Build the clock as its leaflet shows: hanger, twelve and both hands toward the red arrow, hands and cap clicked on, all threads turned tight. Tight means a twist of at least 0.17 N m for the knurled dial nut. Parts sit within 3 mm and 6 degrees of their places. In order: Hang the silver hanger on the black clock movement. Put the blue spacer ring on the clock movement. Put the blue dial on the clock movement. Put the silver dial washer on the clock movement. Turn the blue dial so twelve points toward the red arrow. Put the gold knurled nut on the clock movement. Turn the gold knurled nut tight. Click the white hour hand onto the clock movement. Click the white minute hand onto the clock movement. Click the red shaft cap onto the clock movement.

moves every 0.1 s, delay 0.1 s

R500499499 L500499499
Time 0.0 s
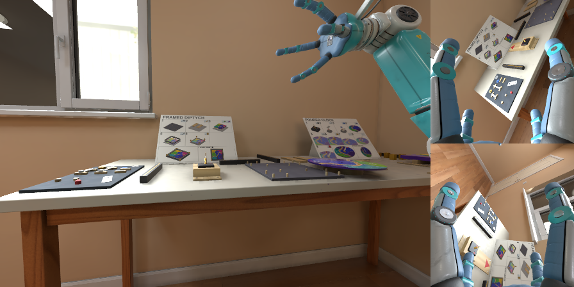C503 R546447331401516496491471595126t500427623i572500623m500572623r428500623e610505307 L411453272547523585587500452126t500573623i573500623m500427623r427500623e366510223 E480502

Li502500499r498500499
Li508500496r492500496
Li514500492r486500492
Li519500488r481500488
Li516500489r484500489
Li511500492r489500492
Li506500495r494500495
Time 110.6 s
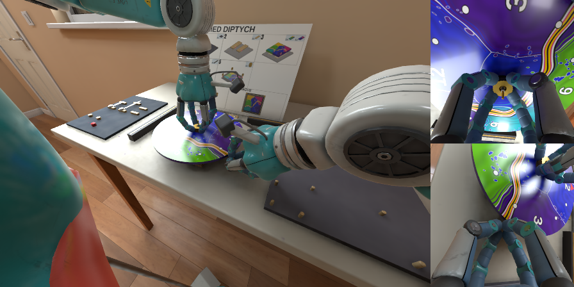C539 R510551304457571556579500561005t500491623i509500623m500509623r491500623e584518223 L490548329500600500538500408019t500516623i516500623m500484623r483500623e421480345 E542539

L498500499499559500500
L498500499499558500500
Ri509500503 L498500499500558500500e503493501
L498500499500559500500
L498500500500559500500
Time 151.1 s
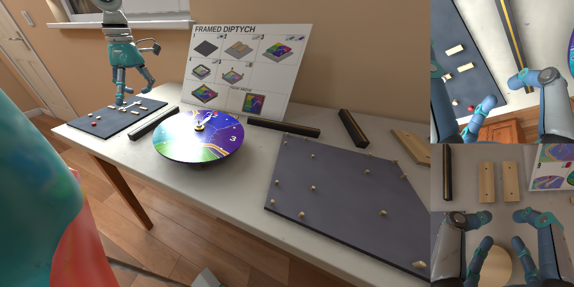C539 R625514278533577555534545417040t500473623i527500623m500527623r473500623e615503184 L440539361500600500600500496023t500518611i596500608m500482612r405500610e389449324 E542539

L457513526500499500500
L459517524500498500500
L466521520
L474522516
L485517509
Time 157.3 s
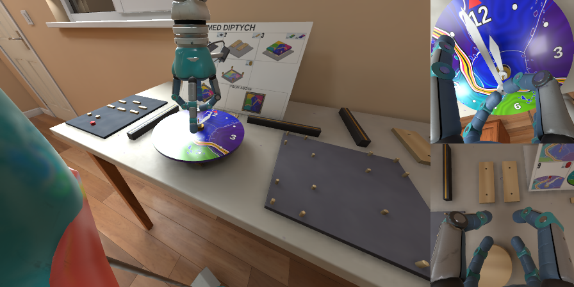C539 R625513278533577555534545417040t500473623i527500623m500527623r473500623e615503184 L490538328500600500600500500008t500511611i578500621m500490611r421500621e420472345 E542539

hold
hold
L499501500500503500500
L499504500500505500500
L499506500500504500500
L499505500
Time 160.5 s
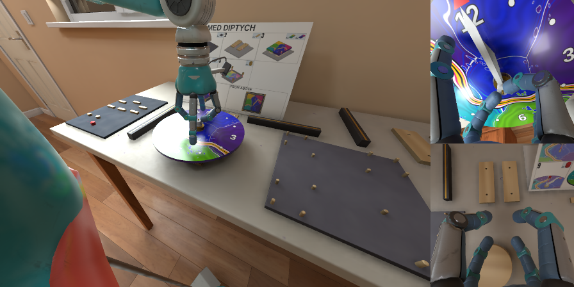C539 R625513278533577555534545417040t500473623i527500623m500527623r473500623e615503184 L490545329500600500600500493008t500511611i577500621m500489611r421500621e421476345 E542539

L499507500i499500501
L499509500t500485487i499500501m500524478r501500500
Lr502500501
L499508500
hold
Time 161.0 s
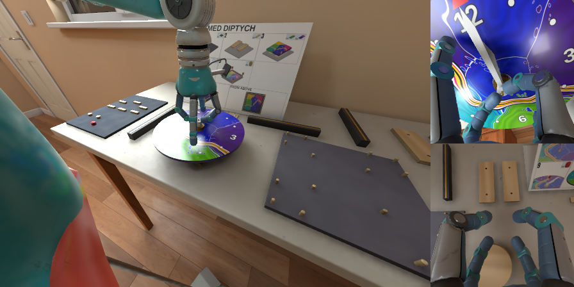C539 R625513278533577555534545417040t500473623i527500623m500527623r473500623e615503184 L490545329500600500600500493009t500510610i576500622m500489610r424500622e421476345 E542539

hold
L499505500
L499502500
L499500500
L499498500
L499497500
L499496500
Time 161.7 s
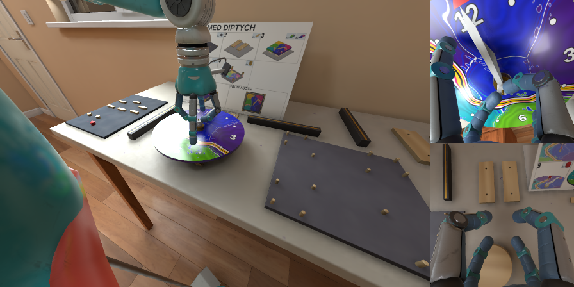C539 R625513278532577555534545417040t500473623i527500623m500527623r473500623e615503184 L490545328500600500600500493008t500511611i576500622m500489611r424500622e421476345 E542539

Lt500484486i499500500r501500500
L500497499
hold
hold
Lt500487489m500519484
L500499499t500495496m500507495
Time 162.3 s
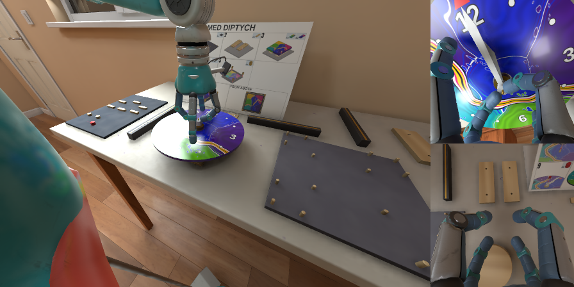C539 R625513278533577555534545417040t500473623i527500623m500527623r473500623e615503184 L490545328500600500600500493008t500511611i575500622m500490611r425500622e421476345 E542539

Lt500501500m500499500
L499498500t500502500m500498500
L499494500t500504500m500496500
L497491500t500507500i505500498m500492500r495500498
L489487502500496500500t500506500i513500493r487500493
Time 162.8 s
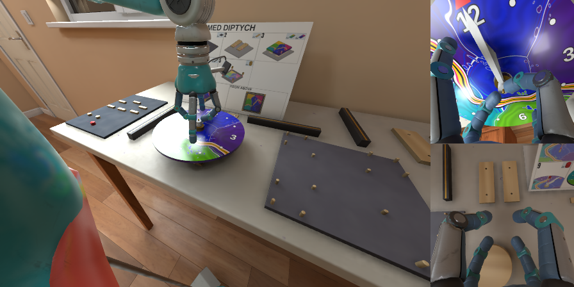C539 R625513278533577555534545417040t500473623i527500623m500527623r473500623e615503184 L490544329500600500600500493011t500513611i575500622m500488611r425500622e421475345 E542539

L479483505501492500500t500503500i514500492m500497500r486500492
L465485508500487500500t500501500i513500492m500498500r487500492
L456489511500483500500i510500493r490500493
L451492512500479500500i508500494r492500494
L450495513500477500500
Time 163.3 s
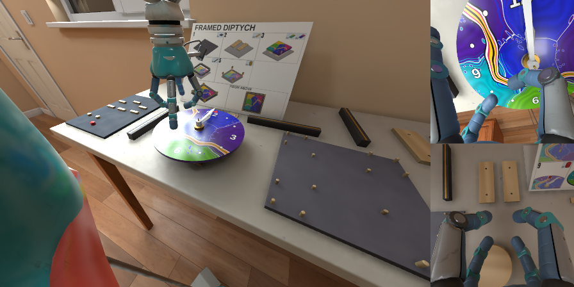C539 R625513278533577555534545417040t500473623i527500623m500527623r473500623e615503184 L476537332500600500599500512022t500518611i591500613m500482611r409500613e406465339 E542539

L449497513500476500500
L449498513500476500500
L449500513500476501500i501500499r499500499
L450502513500476501500
L450503513500477500500
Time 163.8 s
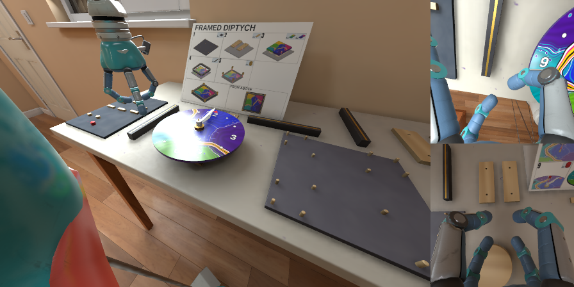C539 R625513278533577555534545417040t500473623i527500623m500527623r473500623e615503184 L448536340500600500584500554023t500518611i596500609m500482611r404500609e388446322 E542539

L450505513501477500500
L450508512501477500500
L451510512500477500500e495493488
L453514512500479501500
L456519512500481501500
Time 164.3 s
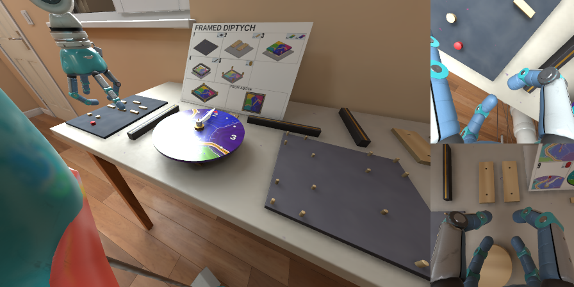C539 R625513278533577555534545417040t500473623i527500623m500527623r473500623e615503184 L418541348500600500548500588023t500518611i595500610m500482611r405500610e384436311 E542539

L463522509500485500500
L472522507500490500500
L483517504500495500500
L493510501
L498504500
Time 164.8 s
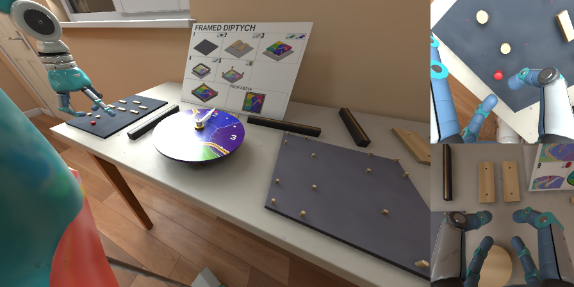C539 R625513278533577555534545417040t500473623i527500623m500527623r473500623e615503184 L403552352500600500530500596023t500518611i595500610m500482611r405500610e384440314 E542539

hold
hold
hold
hold
L499502499
L498505498
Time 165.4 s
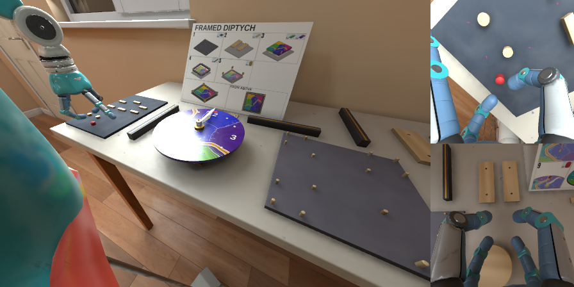C539 R625513278533577555534545417040t500473623i527500623m500527623r473500623e615503184 L403554352500600500530500596023t500518611i595500610m500482611r405500610e384441315 E542539

L498509498
L499511498
L500509499
L500506500
L499503500
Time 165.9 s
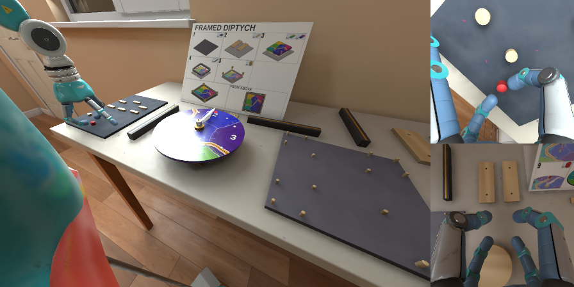C539 R625513278533577555534545417040t500473623i527500623m500527623r473500623e615503184 L403559352500600500530500596023t500518611i595500610m500482611r405500610e384444317 E542539

hold
hold
Lt500496500m500504500
Lt500495500m500505500
Lt500495500m500505500
Lt500495500m500505500
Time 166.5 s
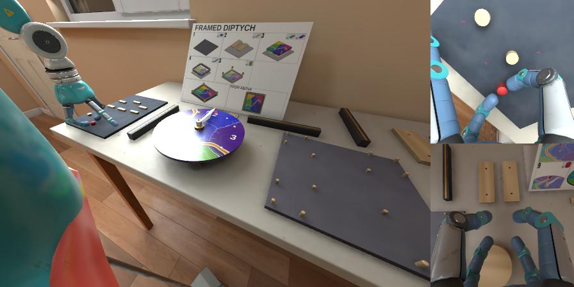C539 R625513278533577555534545417040t500473623i527500623m500527623r473500623e615503184 L402559352500600500530500596018t500515611i595500610m500484611r405500610e384445317 E542539

Lt500495500m500505500
Lt500495500m500505500
Lt500495500m500506500
Lt500499498i501500499m500504497r499500499
Lt500497496i499500501m500507494r501500501
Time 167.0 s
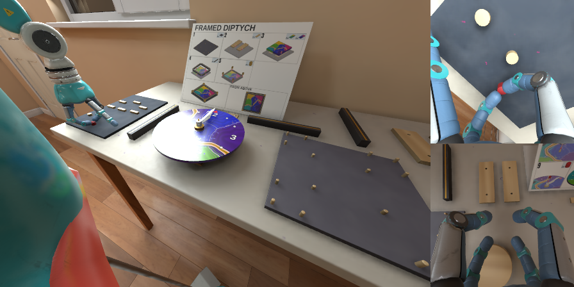C539 R625513278533577555534545417040t500473623i527500623m500527623r473500623e615503184 L402559352500600500530500596008t500510612i595500610m500489613r405500610e384444317 E542539

Li497500503r503500503
Lt500494496i495500504m500508495r505500504
Li494500505r506500505
hold
Li495500504r505500504
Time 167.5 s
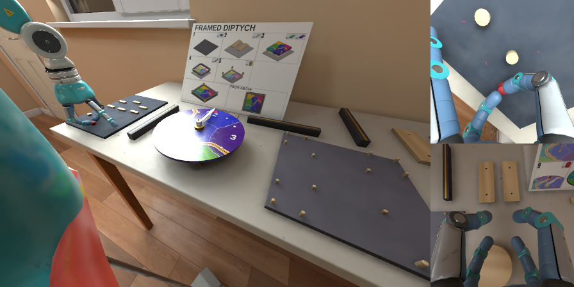C539 R625513278533577555534545417040t500473623i527500623m500527623r473500623e615503184 L402559352500600500530500595008t500510611i591500613m500489612r409500613e384444317 E542539

hold
hold
L500497500
L500494500
L501489499
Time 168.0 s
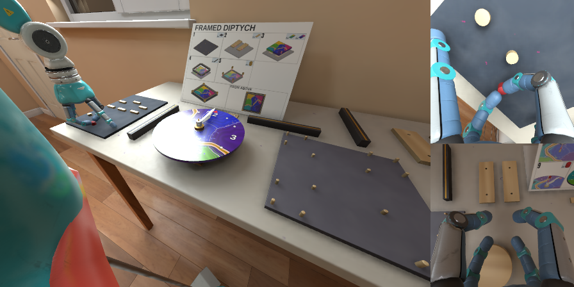C539 R625513278533577555534545417040t500473623i527500623m500527623r473500623e615503184 L402559352500600500530500596008t500510612i586500617m500489612r414500617e384444317 E542539

L503484499
L510476497
L518470495
L528467493
L536468490
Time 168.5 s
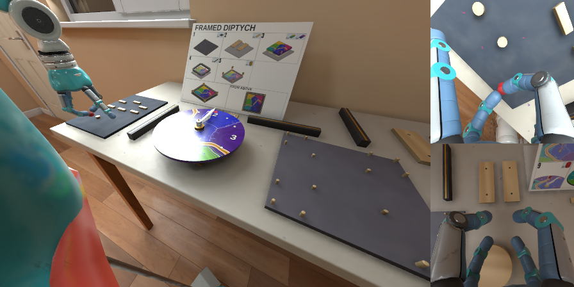C539 R625513278533577555534545417040t500473623i527500623m500527623r473500623e615503184 L407549351500600500530500595008t500510611i586500617m500489612r414500617e384438313 E542539

L541473489
L544479488
L548483488t500495497i499500501m500509494r501500501
L549486487
L549490487500499500500
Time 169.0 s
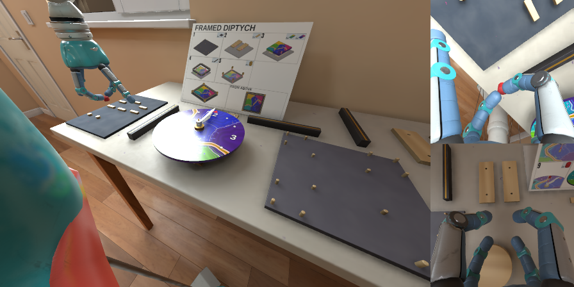C539 R625513278533577555534545417040t500473623i527500623m500527623r473500623e615503184 L430536345500600500530500595008t500510611i586500617m500489612r414500617e385436312 E542539

L549493487
L550494487
L550496486
L550498486e527535535
L550500487
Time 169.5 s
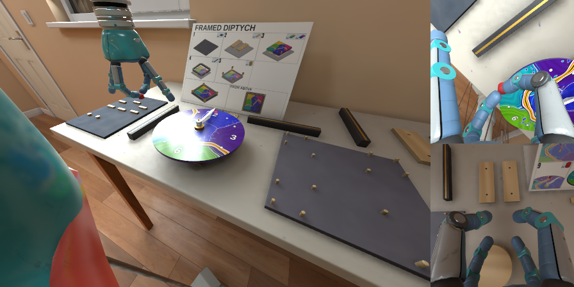C539 R625513278533577555534545417040t500473623i527500623m500527623r473500623e615503184 L457532337500600500529500596008t500510612i584500618m500489612r415500618e391451327 E542539

L550502487
L548504487
L543507488
L535509490
L522508493
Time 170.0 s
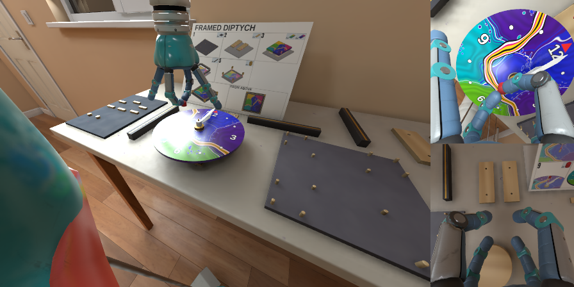C539 R625513278533577555534545417040t500473623i527500623m500527623r473500623e615503184 L486535330500600500529500596008t500510612i584500618m500489612r415500618e417472344 E542539

L511505496
L503502498
L500500499
hold
hold
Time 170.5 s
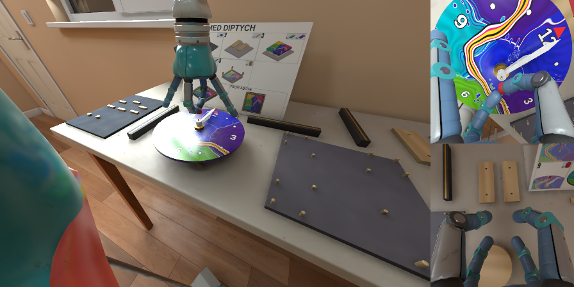C539 R625513278533577555534545417040t500473623i527500623m500527623r473500623e615503184 L490537328500600500529500596007t500510612i584500618m500489612r415500618e421475345 E542539

L498501500
L497504500
L498505500
L499505500
hold
hold
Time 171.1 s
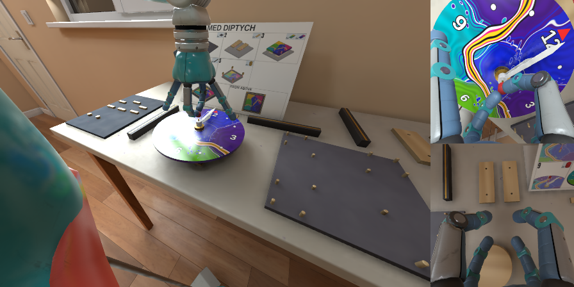C539 R625513278533577555534545417040t500473623i527500623m500527623r473500623e615503184 L490540329500600500529500596007t500510612i584500618m500489612r415500618e420476345 E542539

hold
L499499499
L499500500
L499501500
L499502499
L499502499
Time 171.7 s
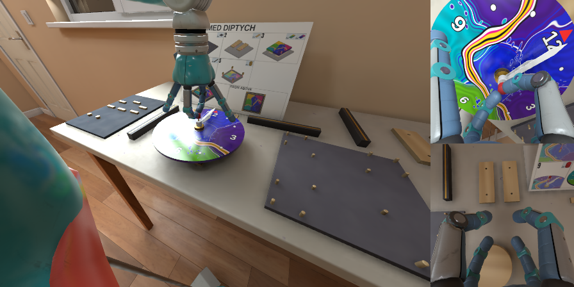C539 R625513278533577555534545417040t500473623i527500623m500527623r473500623e615503184 L490541329500600500529500596007t500510612i584500618m500489612r415500618e420476345 E542539

L500502499
L500502500
L499503500
L499502500
hold
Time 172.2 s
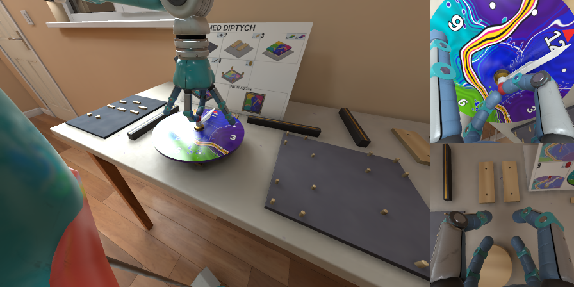C539 R625513278533577555534545417040t500473623i527500623m500527623r473500623e615503184 L490542329500600500529500596008t500510612i584500618m500489612r415500618e420477345 E542539

hold
L499499500
hold
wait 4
L499500500t500490493i502500499m500515489r498500499
L499501500t500485488m500522481
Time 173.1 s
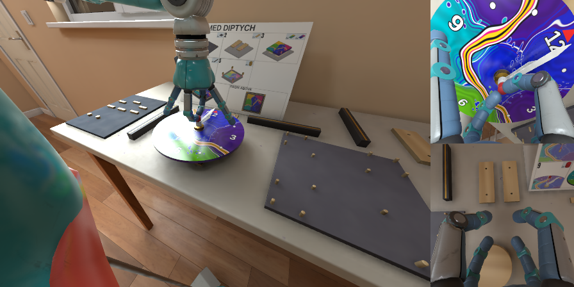C539 R625513278533577555534545417040t500473623i527500623m500527623r473500623e615503184 L490542329500600500529500596008t500510612i584500618m500489612r415500618e420477345 E542539

L499503500t500483484m500525475
L499505499m500526475r501500500
L499507499t500483485i499500500
L499509499
hold
hold
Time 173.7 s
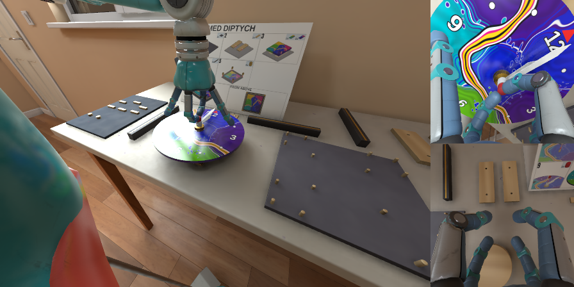C539 R625513278533577555534545418040t500473623i527500623m500527623r473500623e615503184 L490543329500600501529499596008t500510611i583500619m500488612r418500620e420478345 E542539

L499509499t500481483m500528473
L499510499t500480482m500529471
L499511499m500529470
L499511500
Lt500480482
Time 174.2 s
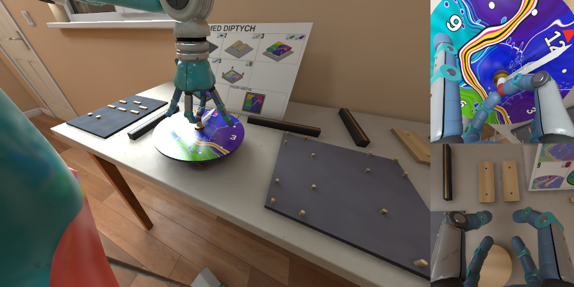C539 R625513278533577555534545418040t500473623i527500623m500527623r473500623e615503184 L490543329500600501529499596008t500509611i581500620m500488611r419500620e420478345 E542539

Lm500530471
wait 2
L499507499
L499504499
L499501499
L499499499
L499497499
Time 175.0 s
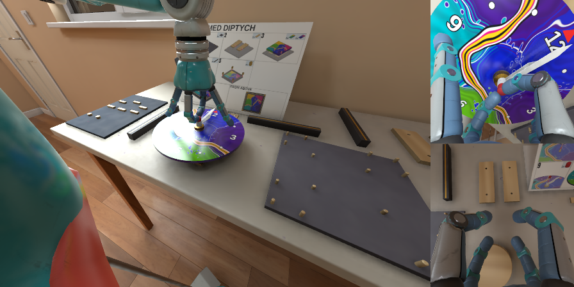C539 R625513278533577555534545417040t500473623i527500623m500527623r473500623e615503184 L490543329500600500529500596008t500509611i581500620m500488612r419500620e420478345 E542539

L499497499
L499497500t500480479m500529468
hold
hold
hold
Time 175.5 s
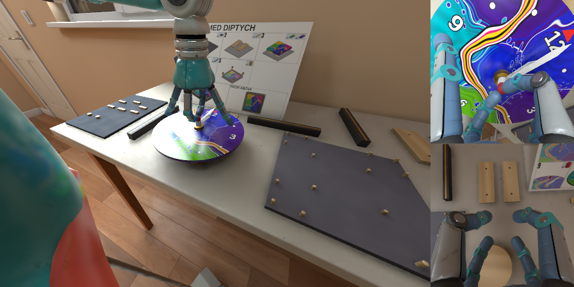C539 R625513278533577555534545417040t500473623i527500623m500527623r473500623e615503184 L490542329500600500529500596007t500509612i581500620m500489613r419500620e420477345 E542539

L500498499t500488490i502500499m500518485r498500499
L500499499t500500499i501500500m500501500r499500500
Lt500502500m500499500
L499498499t500503500m500497500
L499495500t500504500m500495500
L500491500t500509499i506500496m500491499r494500496
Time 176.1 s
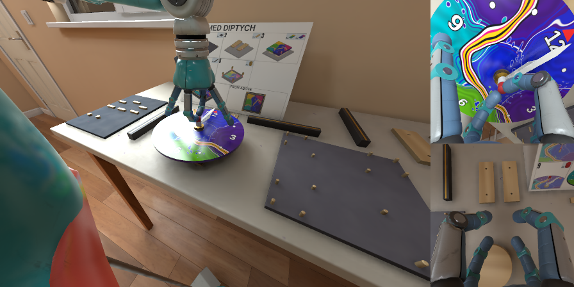C539 R625513278533577555534545417040t500473623i527500623m500527623r473500623e615503184 L490542329500600500529500596009t500511612i581500620m500488613r419500620e420477345 E542539

L501483500t500507499i509500494m500494499r491500494
L502474500500501499500t500502499i511500492m500499499
L504463502501503498500t500507499i510500492m500493499r493500495
L507456505502506498500t500514501i507500494m500486501r495500496
L513453508503510496500i506500495m500487501
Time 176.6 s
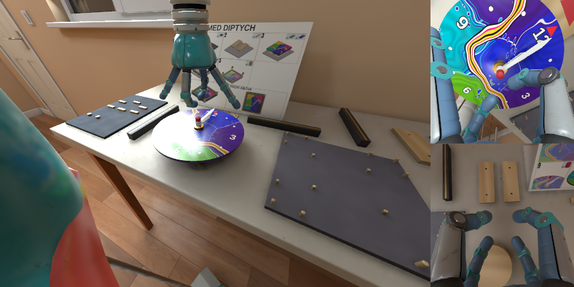C539 R625513278533577555534545417040t500473623i527500623m500527623r473500623e615503184 L491531329501600501531499595023t500518611i590500614m500482612r410500614e419471345 E542539

L517453511505514494500i506500495r496500497
L521456514508519493500t500503500i503500497m500496500
L524462516510523492500i502500498r497500497
L526469517512525492500r497500497
L527475517514525492500r498500498e510492501
